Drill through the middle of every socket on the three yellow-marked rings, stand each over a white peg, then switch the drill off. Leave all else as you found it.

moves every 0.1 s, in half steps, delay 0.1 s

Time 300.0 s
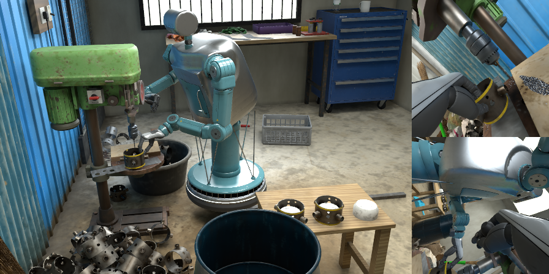C523 R416675771498551414561432459000t514553620i522546624m505546625e455639854 L408710707461589475574546549000t514460624i521447625m504446625e508678691

hold
hold
hold
hold
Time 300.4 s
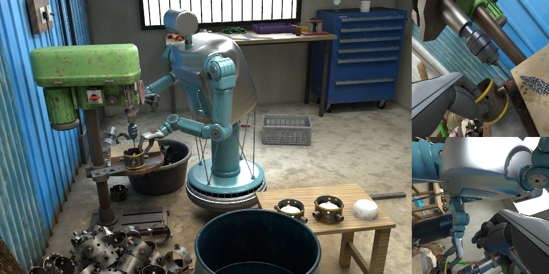C523 R416675771498551414561432459000t514553620i522546624m505546625e455639854 L408710707461589475574546549000t515460624i521447625m504446625e508678691

hold
hold
hold
L500502515503500503500
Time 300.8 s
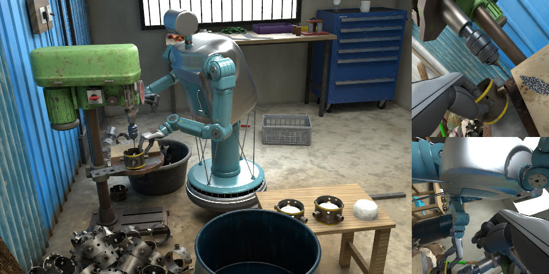C523 R416675771498551414561432459000t514553620i522546624m505546625e455639854 L408710707461589475574546549000t515460624i521447625m504446625e508678691

L499506525504500505500t503486495i499509496
L498506528504500505500t503488495m501506497
L499504523t503489496i499508497m501505497
L499502523i500507497e488498508
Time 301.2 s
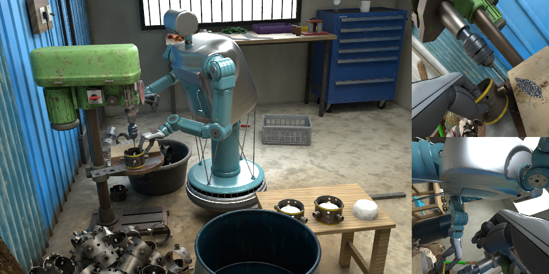C523 R416675771498551414561432459000t514553620i522546624m505546625e455639854 L408711711459589478573546550000t515461624i521447625m504446625e507677693

L499502523t502489497m500504498e484498501
L498504515t502490497e484500496
L500506506e489500493
L501504502e494500493
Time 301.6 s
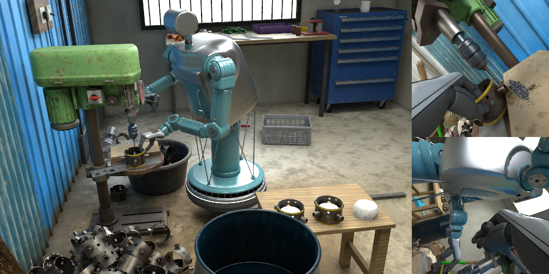C523 R416675771498551414561432459000t514553620i522546624m505546625e455639854 L407713715459588478573546550000t515461624i521447625m504446625e504677694

hold
Lt502491497
hold
hold
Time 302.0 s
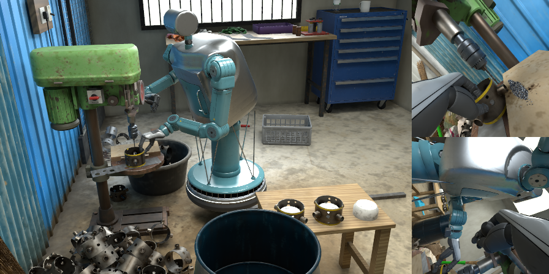C523 R416675771498551414561432459000t514553620i522546624m505546625e455639854 L407713715459588478573547550000t515461624i521446625m504446625e504677693

hold
hold
hold
hold
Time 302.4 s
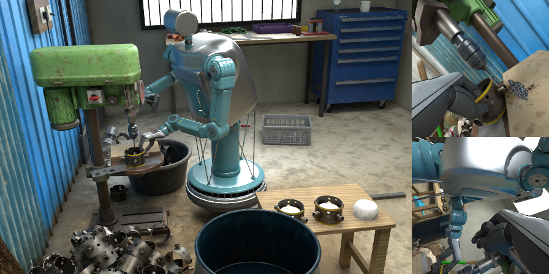C523 R416675771498551414561432459000t514553620i522546624m505546625e455639854 L407713715459588478573547550000t515461624i521446625m504446625e504677693

hold
hold
hold
hold
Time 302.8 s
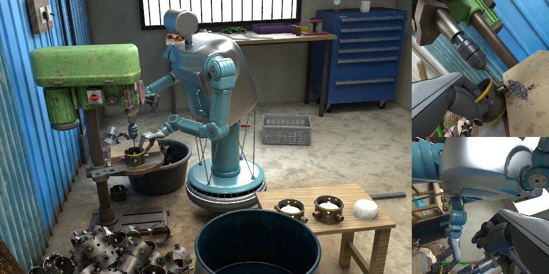C523 R416675771498551414561432459000t514553620i522546624m505546625e455639854 L407713715459588478573547550000t515461624i521446625m504446625e504677693

hold
hold
hold
hold
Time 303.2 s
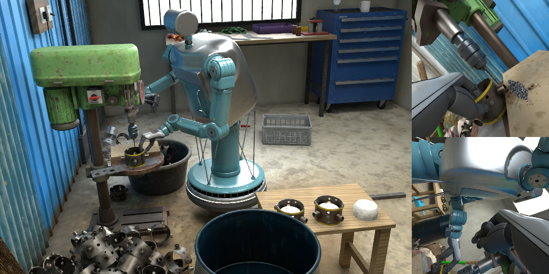C523 R416675771498551414561432459000t514553620i522546624m505546625e455639854 L407713715459588478573547550000t515461624i521446625m504446625e504677693

L503504503
L504504505500498500500e491500497
L504502507500496500500e486500494
L502502506e486498496
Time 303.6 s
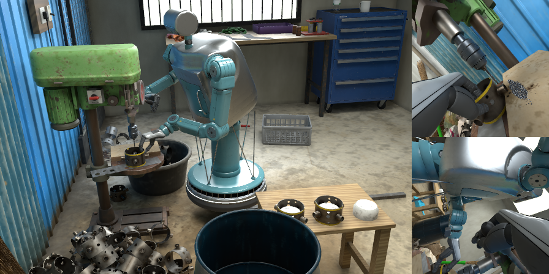C523 R416675771498551414561432459000t514553620i522546624m505546625e455639854 L407713715459588478573547550000t515460624i521446625m504446625e503677693

L501502504e491498498
hold
hold
hold
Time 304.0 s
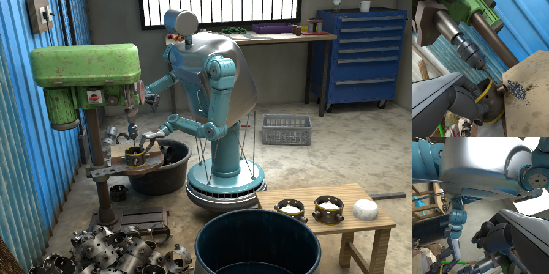C523 R416675771498551414561432459000t514553620i522546624m505546625e455639854 L408713716459588477572547551000t515460624i521446625m504446625e501677692

hold
hold
hold
Rt497503499i497488494
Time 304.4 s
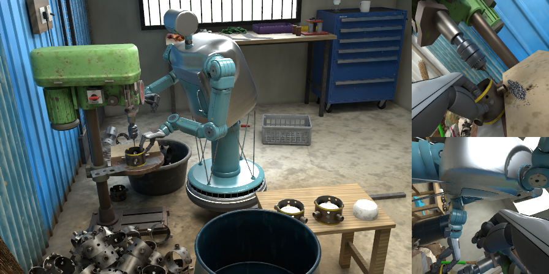C523 R416675771498551414561432459000t514553620i522546624m505546625e455639854 L408713716459588477572547551000t515460624i521446625m504446625e501677692

hold
hold
Ri496489495
hold
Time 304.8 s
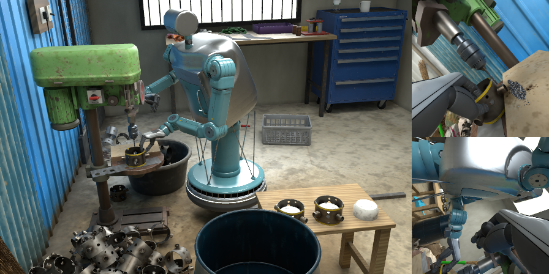C523 R416675771498551414561433459000t515552620i524546624m505546625e455639854 L408713716459588477572547551000t515460624i521446625m504446625e501677692

hold
hold
hold
hold
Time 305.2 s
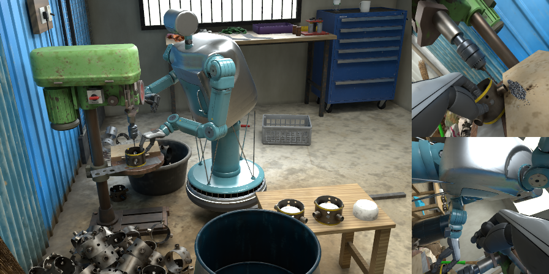C523 R416675771498551414561433459000t515552620i524545624m505546625e455639854 L408713716459588477572547551000t515460624i521446625m504446625e501677692

R484514509500498515500t497508496i495488494m500494496
R465534508500498534500t500520489i494480489m500490493
R448546509500500542500t501523486i493477486m500488492
R444542509501500544500i494474484
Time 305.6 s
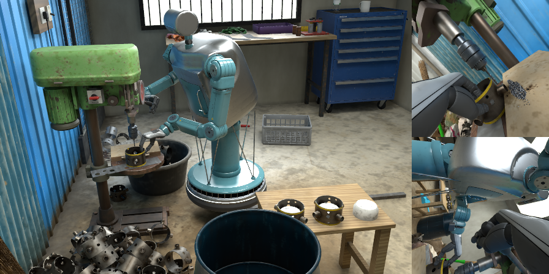C523 R413678771492550414569440459000t515553620i523547624m505546624e453641853 L408713716459588477572547551000t515460624i521446625m504445625e501677692

R450534509501498539500
R459524508501498531500
R469514509500498521500t502522486
R480508508500498513500
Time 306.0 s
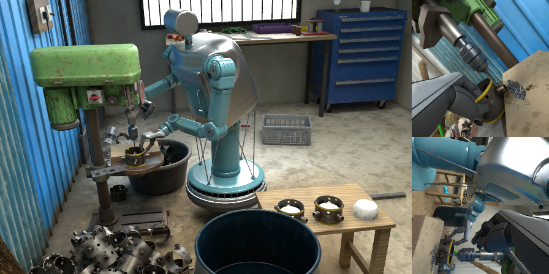C523 R402686771478546414583462458000t514554619i522544623m505545624e449646850 L408713716459588477572547551000t515460624i521446625m504445625e501677692

R483506507500500508500t506524484i496477486
R484506509
hold
R486506508
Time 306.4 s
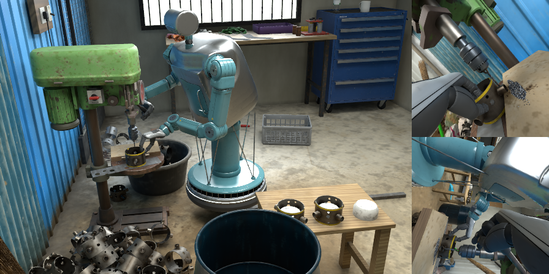C523 R401686771474545415584468457000t514554619i521545624m505546624e450647850 L408713716459588477572547551000t515460624i521446625m504445625e501677692

R486506508499496502500
hold
R486506508
hold
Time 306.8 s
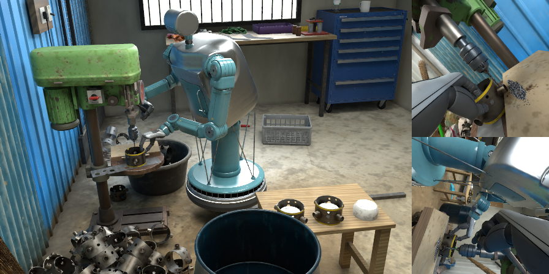C523 R400687771473545415585469457000t514555619i521545624m505546624e450647850 L408713716459588477572547551000t515460624i521446625m504445625e501677692

R486506508
hold
R486504508499496502500
R486504508
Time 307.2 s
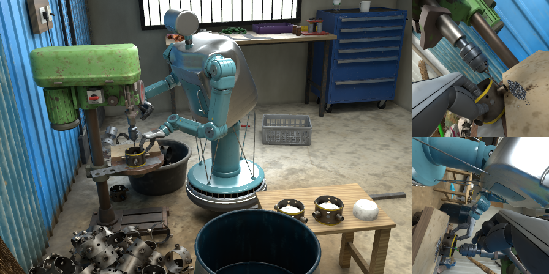C523 R400687771473545415585469457000t514555619i521545624m505546624e449647849 L408713716459588477572547551000t515460624i521446625m504445625e501677692

hold
R486504508498494501500
hold
R486504508
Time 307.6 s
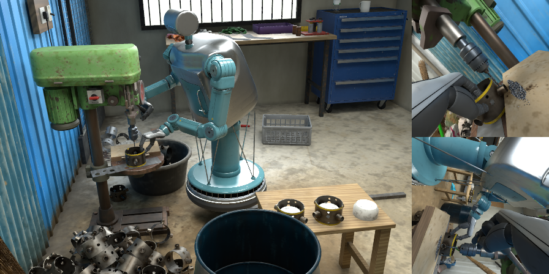C523 R400687771473545415585470457000t514555619i521545624m505546624e449647849 L408713716459588477572547551000t515460624i521446625m504445625e501677692

R486504508499496502500
R486504508
hold
R486504508
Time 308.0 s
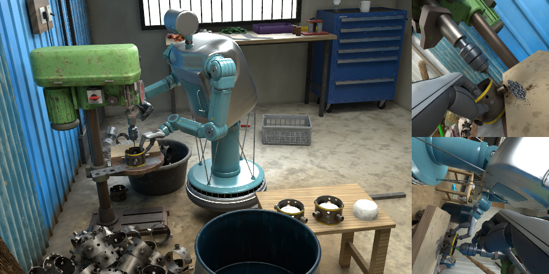C523 R399687771472545415585471457000t514555619i521545624m505546624e449647849 L408713716459588477572547551000t515460624i521446625m504445625e501677692

hold
R486504508
R486504508499494502500
hold
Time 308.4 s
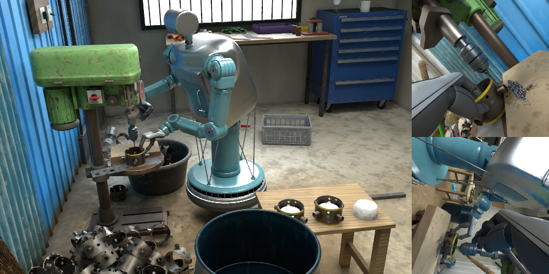C523 R399687771472545415585471457000t514555619i521545624m505546624e449647849 L408713716459588477572547551000t515460624i521446625m504445625e501677692

R486504508
R486504508498496501500
hold
R486504508
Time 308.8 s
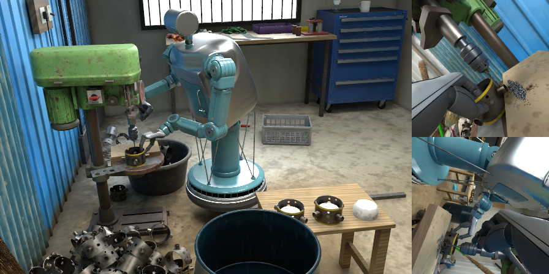C523 R399687771472545415586472457000t514555619i521545624m505546624e449647849 L408713716459588477572547551000t515460624i521446625m504445625e501677692

hold
R494500508498494501500
R498498507
R498498507498496501500
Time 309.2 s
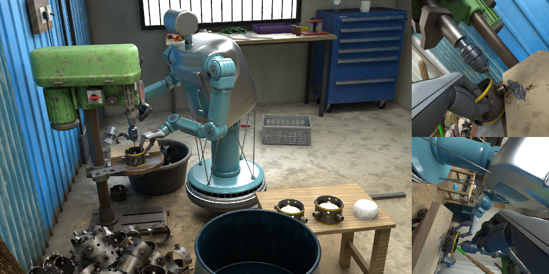C523 R397688771472544415586473457000t514555619i521545624m505546624e447648849 L408713716459588477572547551000t515460624i521446625m504445625e501677692

hold
R498498507
R496498507500498500500
hold
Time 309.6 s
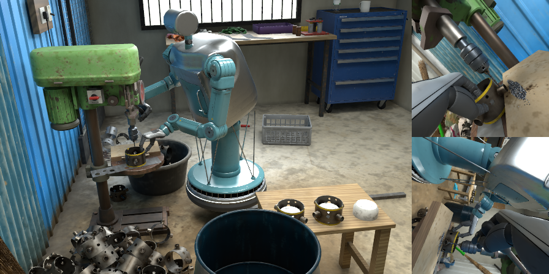C523 R397688771472543414587473458000t514555619i521545624m505546624e447648848 L408713716459588477572547551000t515460624i521446625m504445625e501677692

hold
R498498507
R498498507500498500500
R498498507
